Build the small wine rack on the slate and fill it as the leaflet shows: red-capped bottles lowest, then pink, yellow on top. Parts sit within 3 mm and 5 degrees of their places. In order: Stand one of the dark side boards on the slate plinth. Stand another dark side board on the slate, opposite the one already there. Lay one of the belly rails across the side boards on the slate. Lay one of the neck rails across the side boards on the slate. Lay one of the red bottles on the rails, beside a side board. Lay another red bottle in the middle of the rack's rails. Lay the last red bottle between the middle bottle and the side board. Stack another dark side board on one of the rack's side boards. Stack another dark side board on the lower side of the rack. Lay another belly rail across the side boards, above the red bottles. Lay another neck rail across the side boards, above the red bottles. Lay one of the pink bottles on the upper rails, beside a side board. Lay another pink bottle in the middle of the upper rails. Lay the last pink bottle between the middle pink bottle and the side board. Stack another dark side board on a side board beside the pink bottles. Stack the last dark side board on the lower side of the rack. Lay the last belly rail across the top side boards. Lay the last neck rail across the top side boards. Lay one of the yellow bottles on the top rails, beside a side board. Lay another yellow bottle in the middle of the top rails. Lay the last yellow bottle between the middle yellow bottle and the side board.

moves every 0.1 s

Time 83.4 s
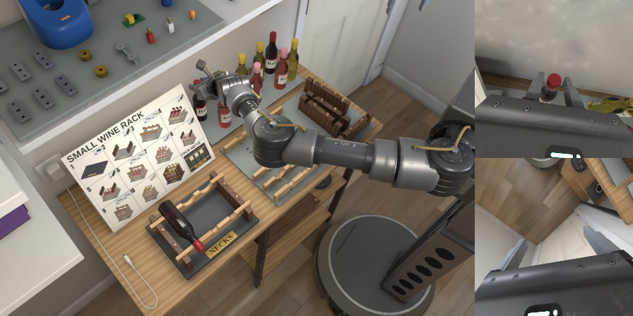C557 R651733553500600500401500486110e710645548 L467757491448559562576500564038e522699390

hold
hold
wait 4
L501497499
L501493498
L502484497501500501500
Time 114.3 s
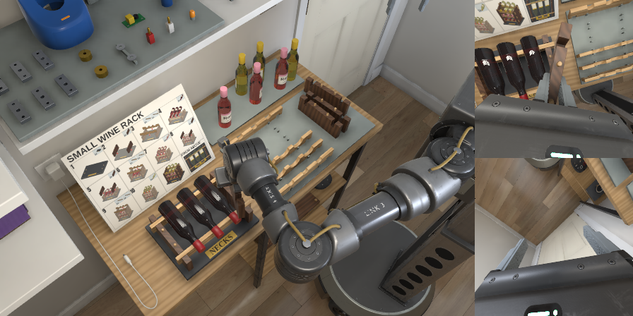C557 R651733553500600500401500486110e710645548 L495755393490594534597501525018e531688317

L452498467502486502500
L452499466502486502500
L452500466502485502500
L452501467503486502500
L453504468503486501500
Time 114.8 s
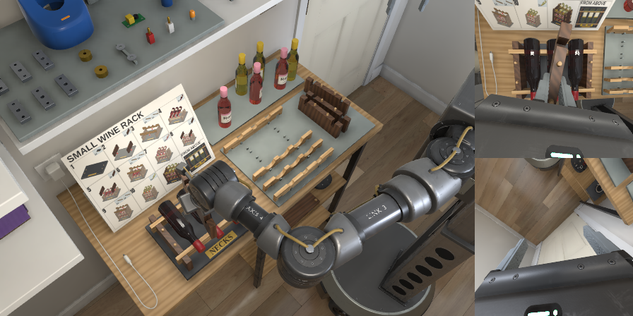C557 R651733553500600500401500486110e710645548 L471755377480592534588502548018e532689315

L455507470503487501500
L461512474502489502500
L469516479502491502500
L478518485501493501500
L487518492501496501500
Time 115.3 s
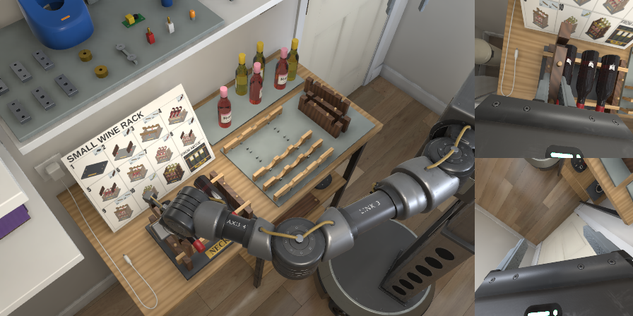C557 R651733553500600500401500486110e710645548 L452761364473590533578500563018e529691321

L493514497500498501500
L497509499
hold
hold
L501500501
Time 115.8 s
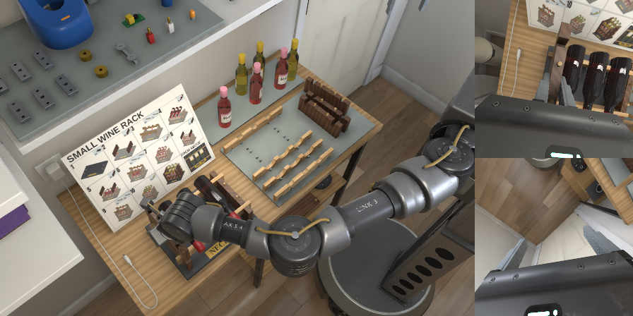C557 R651733553500600500401500486110e710645548 L450765363472590533576501564018e528693322

hold
hold
L500502500501500500500
L500504500502500500500
L500505500
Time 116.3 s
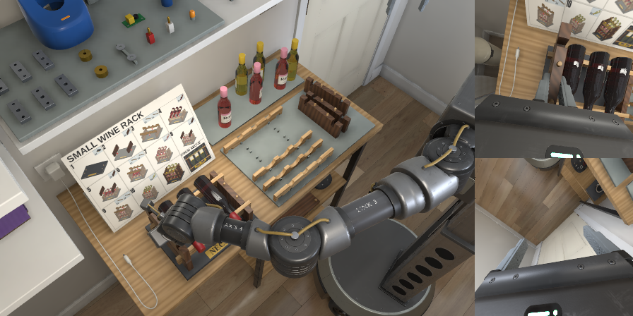C557 R651733553500600500401500486110e710645548 L450767363472590534576499564018e528694322

L500504500
L500504501
L500504501
L500504500
L500505500
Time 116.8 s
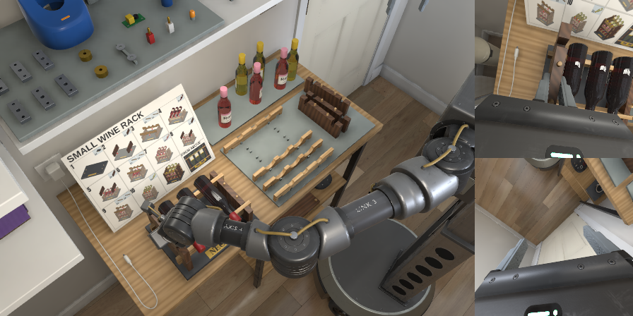C557 R651733553500600500401500486110e710645548 L450769364472589535576499564018e528695323

L500504500
L500503500
L501502500
hold
hold
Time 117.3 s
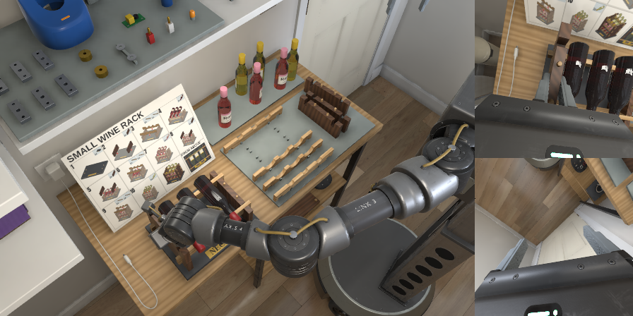C557 R652733553500600500401500486110e710645548 L450770364471590534576500564018e528695323

L500501500
hold
hold
L500502500501500500510
hold
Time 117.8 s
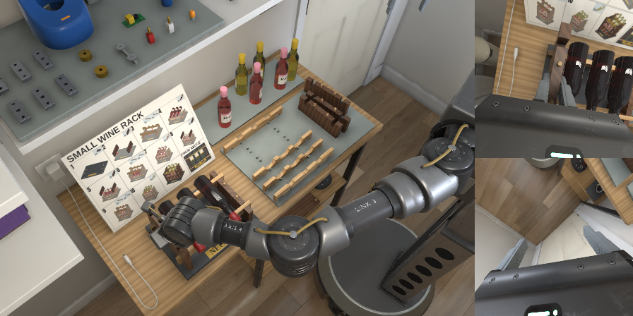C557 R652733553500600500401500486110e710645548 L450770364472590534576499564025e528695323

hold
L500500500
hold
hold
L500497500
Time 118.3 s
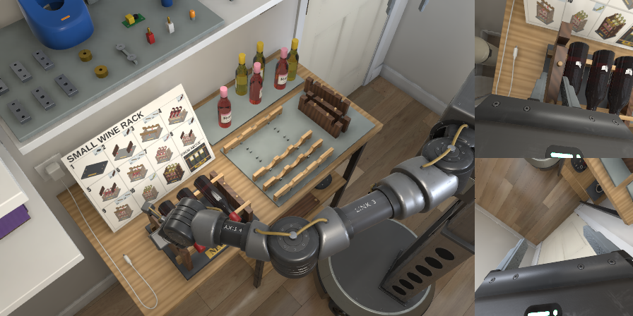C557 R651733553500600500401500486110e710645548 L450771364472589535576499564028e528696323

L500494500e499493499
L500486500
L501478501
L504472503499500500500
L508470507
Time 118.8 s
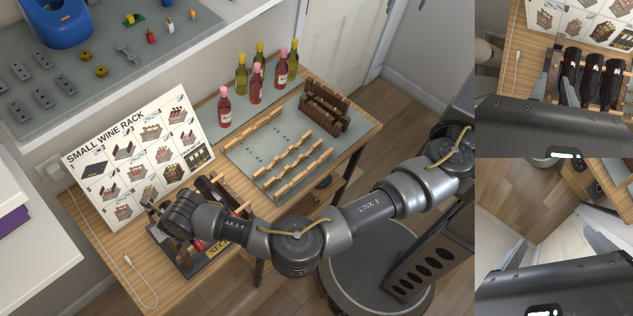C557 R651733553500600500401500486110e710645548 L451761364471590534576500565028e528691321

L514474514499500499500
L521482520498499498500
L528491528497500497500
L534498534497500497500
L538503539497500497500
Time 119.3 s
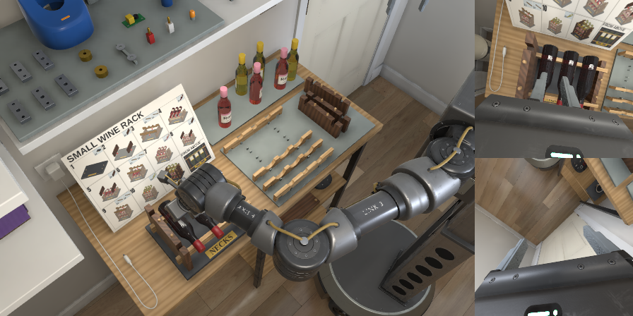C557 R651733553500600500401500486110e710645548 L464755377474592530576500565028e530688319

L541506540497500497500
L542507541497500497500
L541507541497500496500
L542507541497500496500
L541507541497500496500e488499524
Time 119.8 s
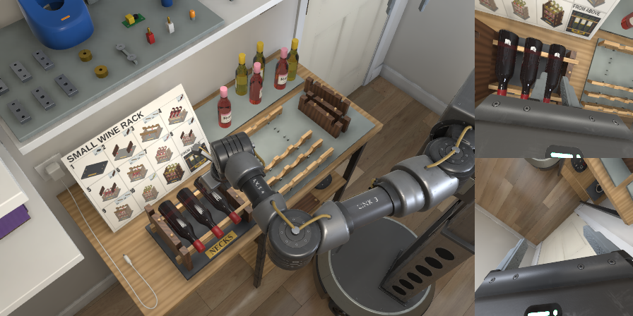C557 R651733553500600500401500486110e710645548 L486758397479594525576500565028e527690325

L541507541497501497500e487495528
Re501500500 L541506541497501497500e486488533
L542506541497500497500e487483539
L541506540497500496500e487483542
Re500500500 L541506541497500496500e489482548
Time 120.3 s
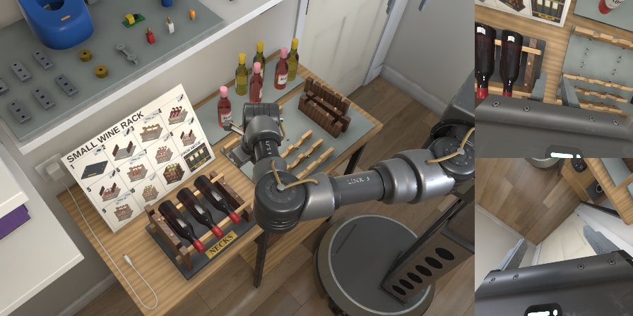C557 R651733553500600500401500486110e710645548 L507761417484597520576500565028e521684342

L541507541497500497500e491483553
L541507540496500497500e494484557
L541504540497500497500e497488557
L542506540497500496500e500495558
L542507540497500496500e504494560
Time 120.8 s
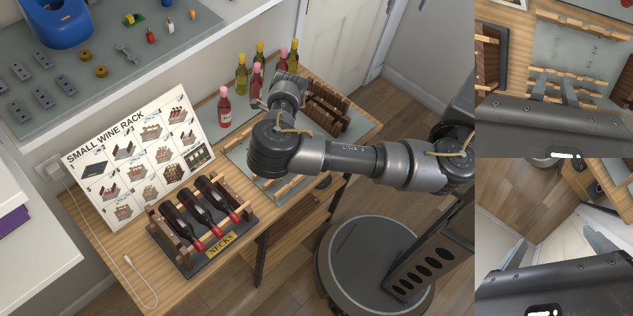C557 R651733553500600500401500486110e710645548 L529765437489598514576500565028e519678371

L541507540497500497500e509490562
L541506541497500497500
L542506541497500497500
L542505541497500497500
L541506541497500497500
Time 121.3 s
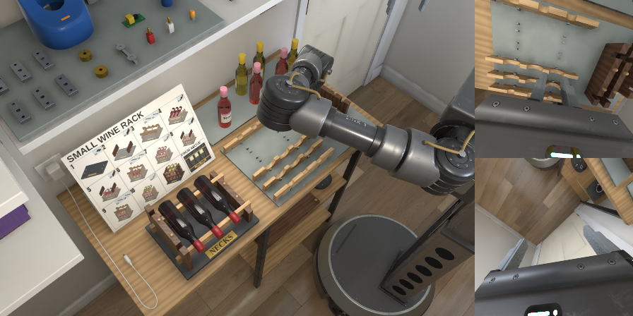C557 R651733553500600500401500486110e710645548 L551768457493599508576500565028e526676401

L541506540497500497500e525502553
L541506540497500497500e530496553
L540507539497500497500e533496550
L537509537497500497500
L533512532498500498500
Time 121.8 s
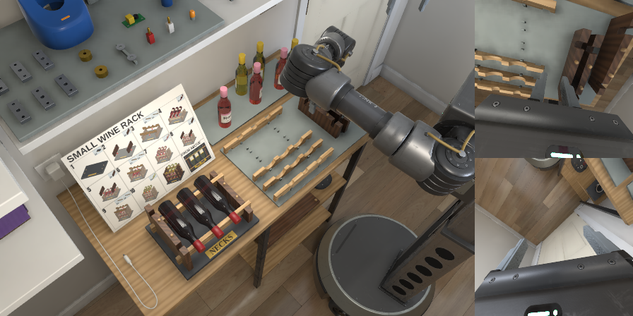C557 R652733553500600500401500486110e710645548 L571772476498600501575500566028e542677426

L525513524499500498500
L517513516499500499500
L509510509499500499500
L505507505
hold
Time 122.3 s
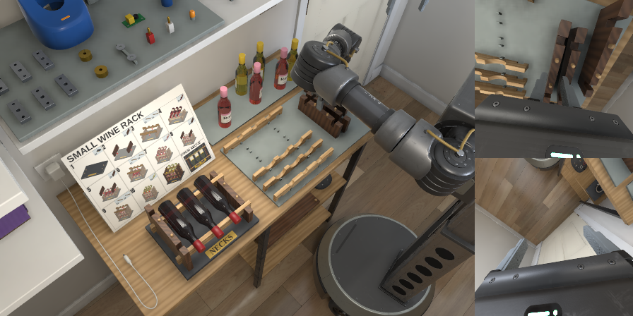C557 R651733553500600500401500486110e710645548 L578778483500600500575500566028e550682435

hold
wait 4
L499500499
hold
hold
hold
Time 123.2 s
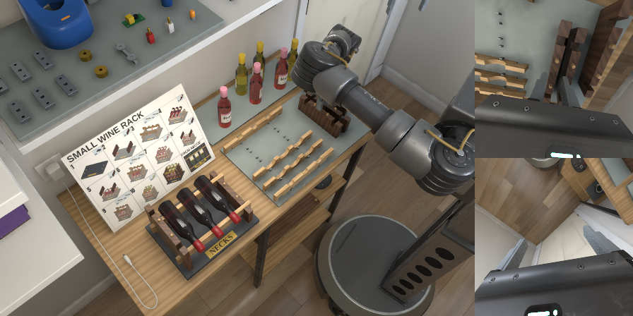C557 R651733553500600500401500486110e710645548 L578778483500600500575500566028e550683435

L500502499
L499506499
L498513499
L498519499
L499522499
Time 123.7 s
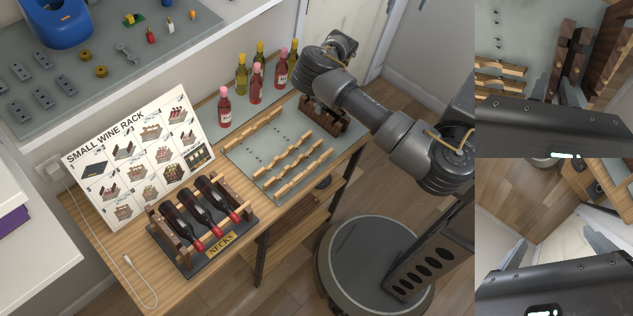C557 R651733553500600500401500486110e710645548 L577784482500600500575500566028e550686435

L500522500
L500517500
L500510500
L500504500
hold
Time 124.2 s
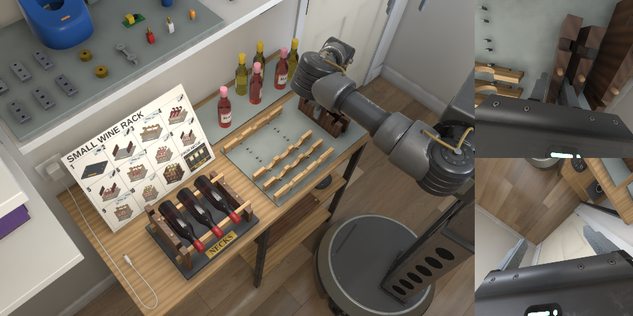C557 R651733553500600500401500486110e710645548 L577790482500600500575500566028e551691436

hold
L500500499500500500472
L501500500
hold
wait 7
L500497500
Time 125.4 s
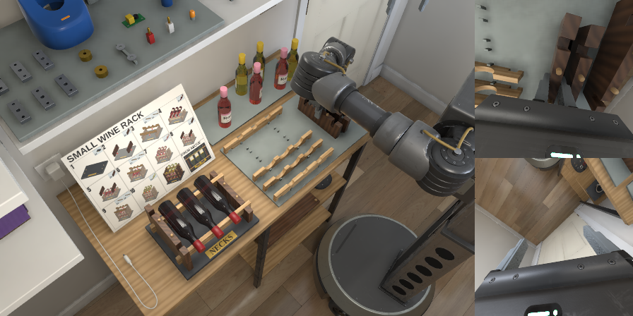C557 R651733553500600500401500486110e710645548 L577790482500600500575500566018e551692436

L500494500
L500486500
L500478499
L500467499
L499460498
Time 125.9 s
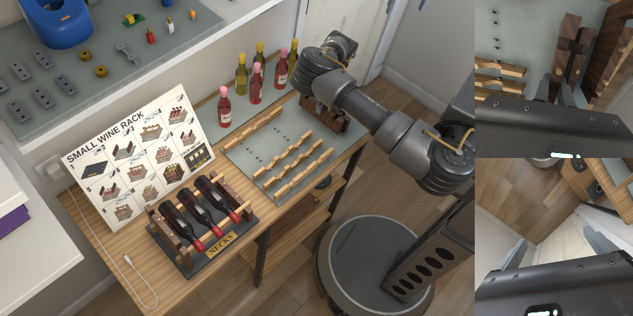C557 R651733553500600500401500486110e710645548 L577783482500600500575500566018e550686435

L496458496
L492461491e491470487
L484470483e486475481
L477480476500500500500e482474474
L470489467e479478468
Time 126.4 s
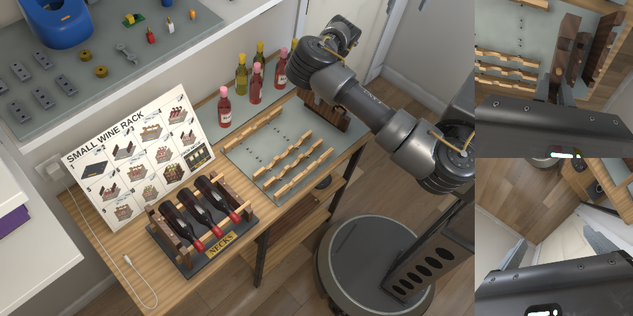C557 R652733553500600499401500486110e710645548 L571765476500600500575500566018e544672427

L465493462e475482461
L463496460
L461497458
L460498457
L460497457500501500500
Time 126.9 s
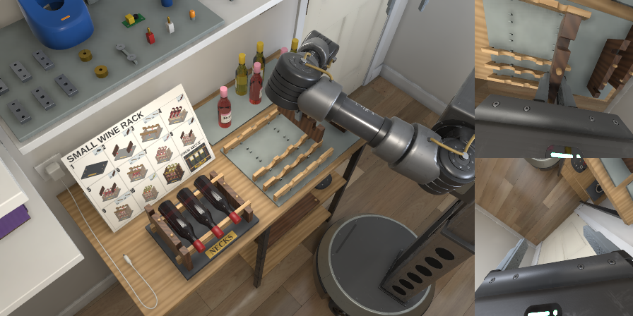C557 R651733553500600500401500486110e710645548 L552763457500600500576500566018e530667406

L460497458
L461497458e486495452
L461497458e488499452
L461497458e490502452
L460497457
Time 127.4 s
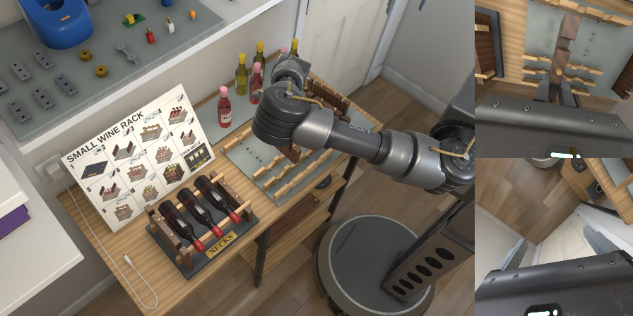C557 R651733553500600500401500486110e710645548 L533761438500600501576500565018e522666381

L460497457
L461497457
L461497458
L461497458
L463498460e503499470
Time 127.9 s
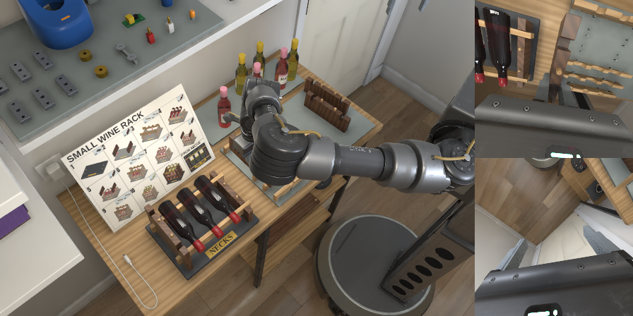C557 R651733553500600500401500486110e710645548 L510760415500600501576499565018e520668359

L467502465
L472506470
L479510478
L486512485499501500500
L493510492
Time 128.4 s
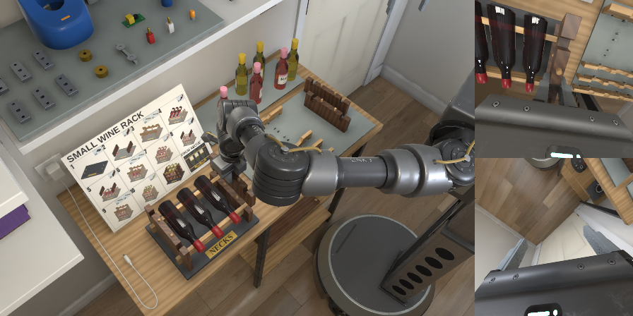C557 R651733553500600500401500486110e710645548 L497764402500600500576500565018e521670351

L497507496
L499503499
hold
hold
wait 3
L501499501
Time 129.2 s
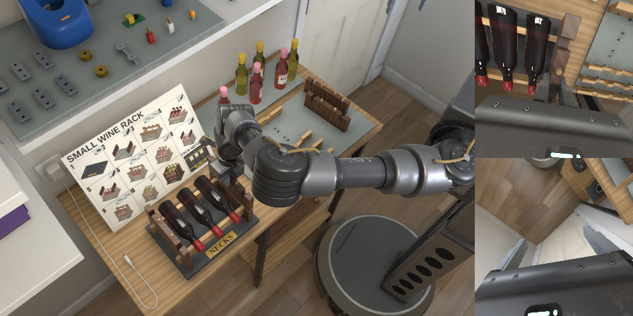C557 R651733553500600500401500486110e710645548 L496766401500600500577500564018e521671351

hold
hold
hold
L500501499
L500503499501500501500
L500504499
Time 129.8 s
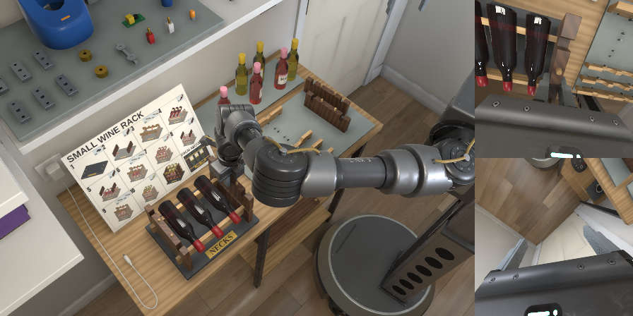C557 R651733553500600500401500486110e710645548 L496766401500600500577500564018e521672351

L501505499
L501505500
L500505500
L500504501
L500504500
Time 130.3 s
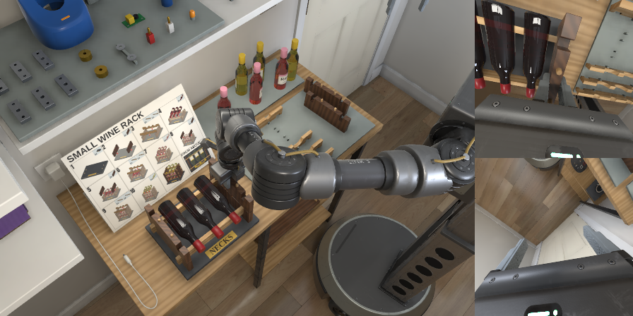C557 R651733553500600500401500486110e710645548 L496769401500600501577500564018e520673351

L500504500e499507500
L500503500e499509499
L500502500
hold
hold
L500501500500500500510
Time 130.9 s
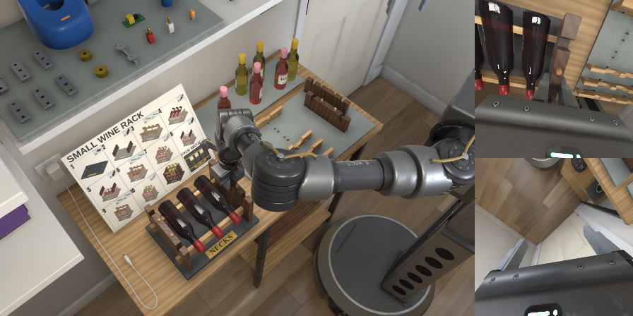C557 R651733553500600500401500486110e710645548 L496770401500600500577500564018e520676351

hold
hold
hold
hold
hold
L501497499500500500494
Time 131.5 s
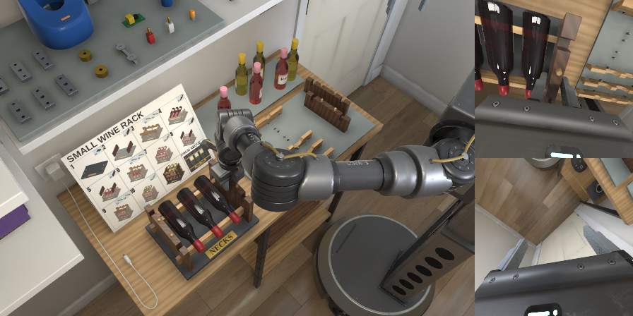C557 R651733553500600500401500486110e710645548 L496771401500600500577500564028e520676351

L501493499
L500486500
L500478501500499500500
L502471502500498500500
L504469504500496500500
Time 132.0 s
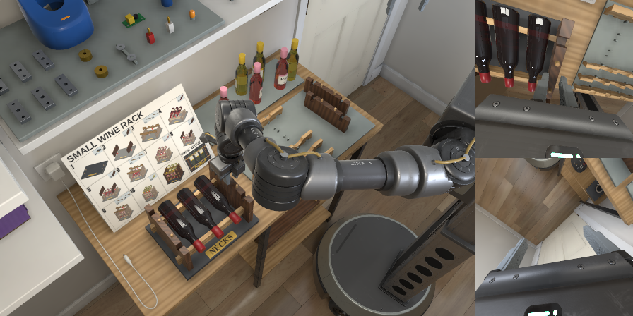C557 R651733553500600500401500486110e710645548 L497761401500600500575500566022e521672349

L508473507500493500500
L511479510500490500500
L513489514500486500500
L516498516500483500500e500491510
L519506518500481500500e499493515
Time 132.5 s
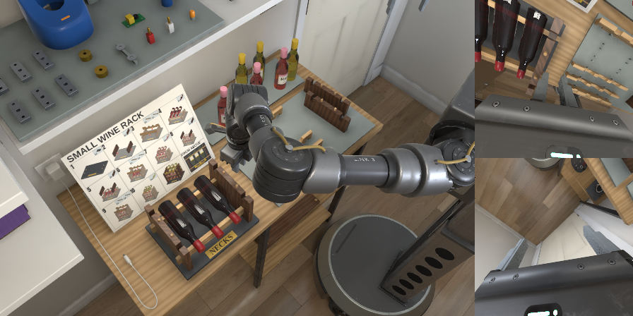C557 R651733553500600500401500486110e710645548 L502754406500600500561500579022e521667351

L520509520500480500500e498498516
L520513520500480499500
L520515520500480499500
L520516520500480500500
L520516519500480500500
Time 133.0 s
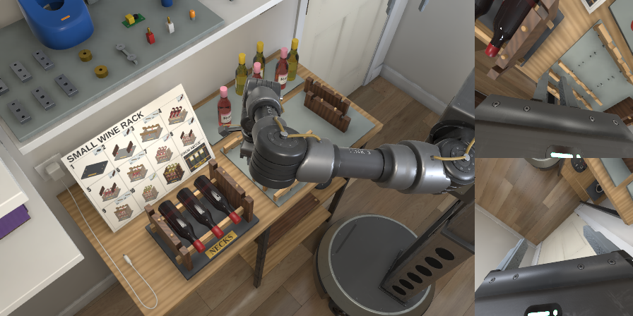C557 R651733553500600500401500486110e710645548 L514761417500600500527500596022e520669360

L521515520500480500500
L521515520500479500500
L521516520500479500500
L520516519501479500500
L520516520501480500500e500509523
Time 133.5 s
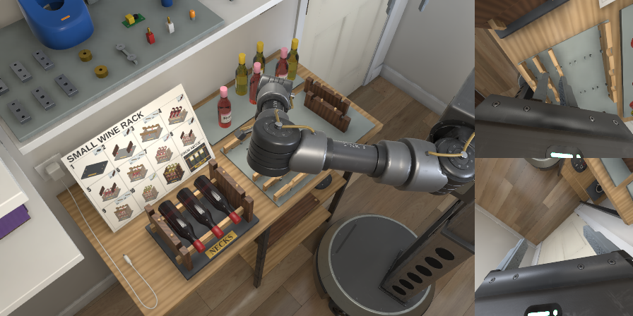C557 R651733553500600500401500486110e710645548 L524769427500600500491500600022e519675370

L520515520500480500500
L520516519500480500500
L520516520500480500500
L520515519500480500500
L519515519500480500500
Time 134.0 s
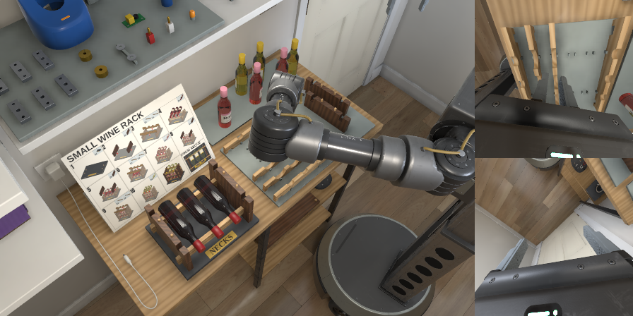C557 R651733553500600500401500486110e710645548 L535777436500600500457500590022e520681383

L518516518501482499500
L516517516501484500500
L513517512500487500500
L510515509500490500500
L506511506500493500500
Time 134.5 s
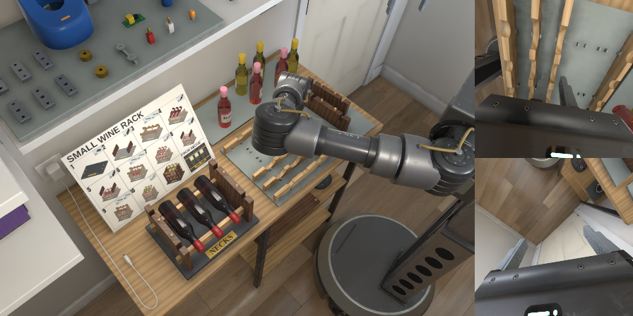C557 R651733553500600500401500486110e710645548 L542785443500600500436500577022e522689392

L504507504
hold
L501501500
hold
hold
hold
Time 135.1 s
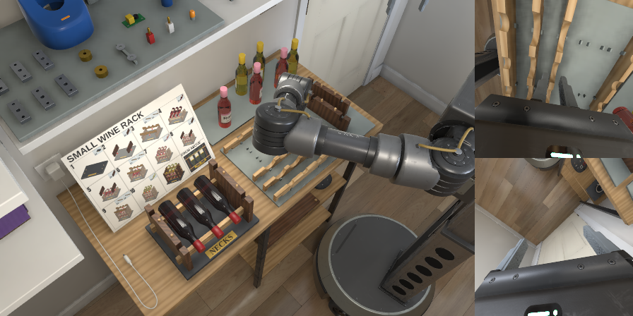C557 R651733553500600500401500486110e710645548 L542787444500600500435500576022e523690393

L499502499
L499504499500499500500
L499509499
L499513499
L499518499
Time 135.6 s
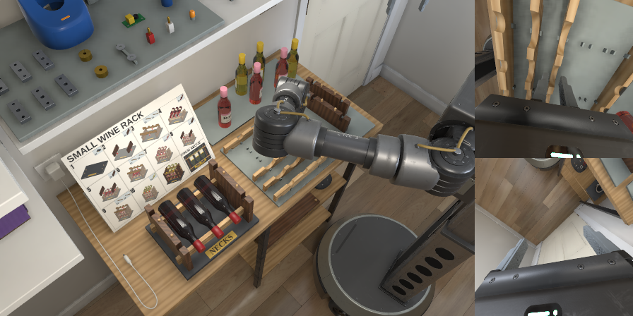C557 R651733553500600500401500486110e710645548 L542791443500600500435500576022e523693393

L500521499
L500521499e502513503
L500517500501500500500e502510503
L500512500e501506501
L500507500
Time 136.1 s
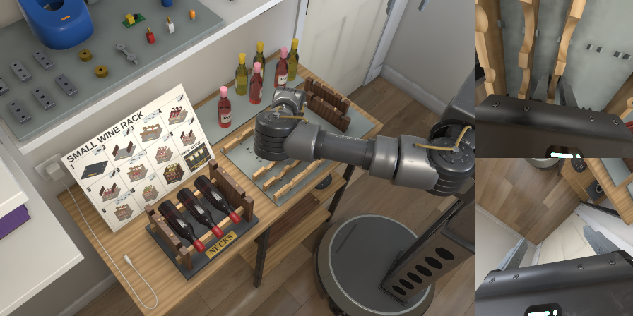C557 R651733553500600500401500486110e710645548 L542799443500600500435500576022e524698394

hold
hold
L500500500500500500478
hold
hold
hold
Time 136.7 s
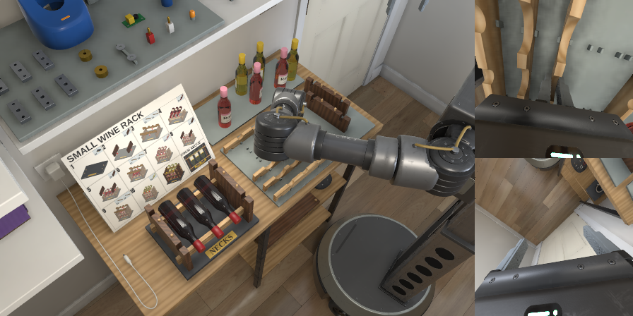C557 R651733553500600500401500486110e710645548 L542800443500600500435500576012e524699394

hold
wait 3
L501497500
L500493500
L499485499
L498477498
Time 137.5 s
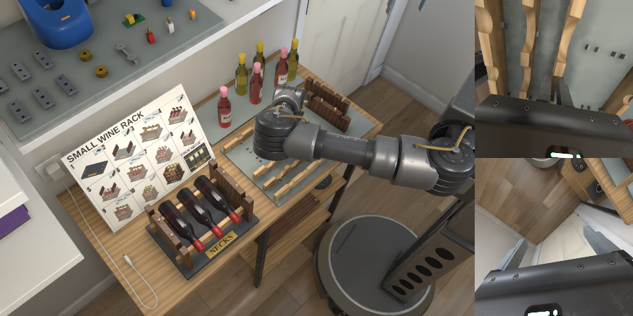C557 R651733553500600500401500486110e710645548 L541796443500600500435500576011e523697394

L494466496
L490458493
L484452489
L480450486e497461479
L477449484e500453479
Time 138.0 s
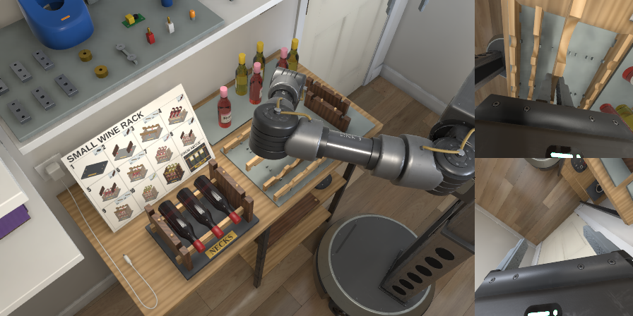C557 R651733553500600500401500486110e710645548 L534773438500600501435499576011e521682385

L475450483e502455477
L473453482
L470459480e504469475
L465470476e505472476
L460480473e503483475
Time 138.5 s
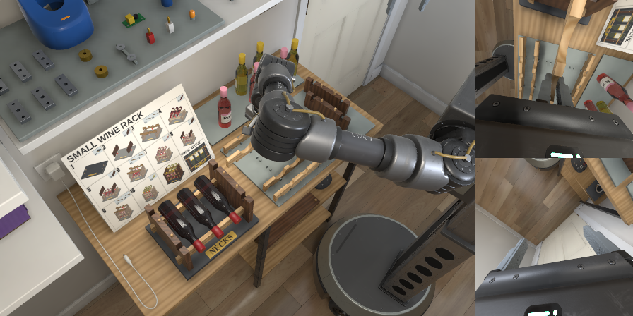C557 R652733553500600500401500486110e710645548 L518753428500600500435500576011e522663372

L456490471e501494477
L452496469e500500479
L451499467e500502483
L450500467e500502487
L450500467e499506491
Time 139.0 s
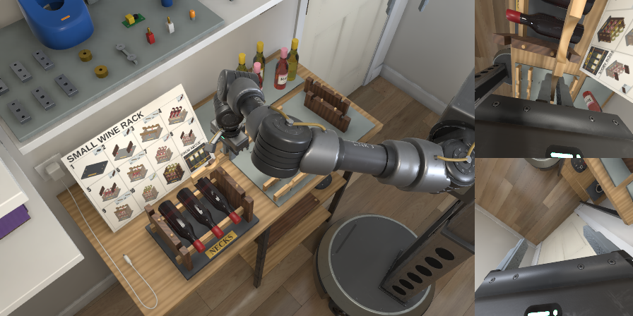C557 R651733553500600500401500486110e710645548 L493752413501600501435500576011e522663362

L451501467499501501500e498509496
L453503468e498509501
L453504470e497510510
L457509473e497512514
L463513476500500501500
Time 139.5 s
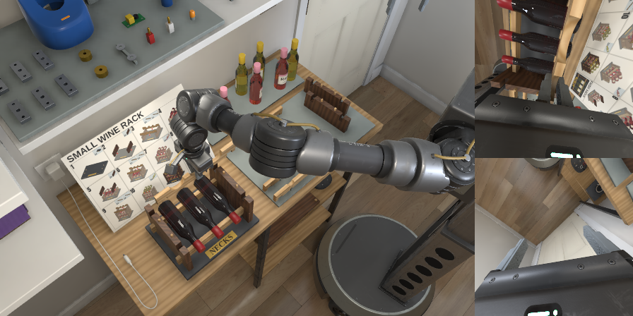C557 R651733553500600500401500486110e710645548 L470754398501600500435500576011e520668365

L473516483
L482516489
L491513494e498516509
L496509497
L499505499
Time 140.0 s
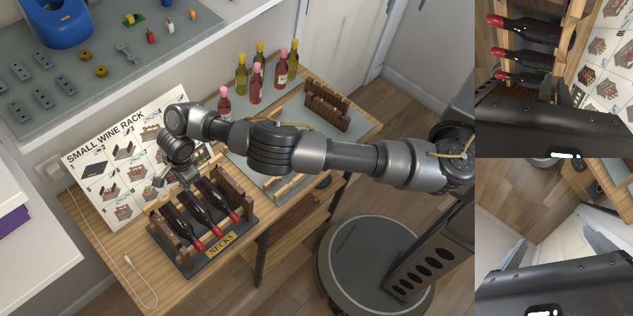C557 R651733553500600500401500486110e710645548 L463761394500600500436500576011e519675370

hold
hold
hold
L501503501500500500509
L501506501500500499500
L500509500501500499509
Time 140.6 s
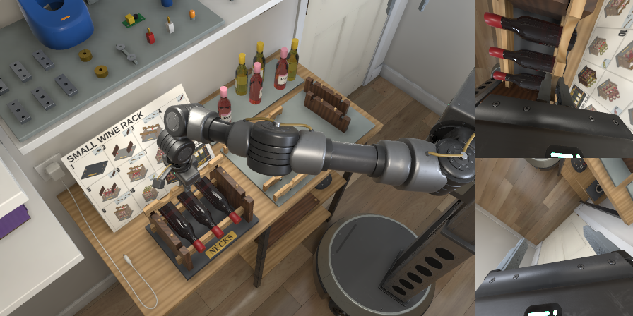C557 R651733553500600500401500486110e710645548 L463762394501600500436500576012e519677370

L499511500501500499509
L499511499502500499509
L500510499502500498509
L500508499501500498509
L500506500501500499509
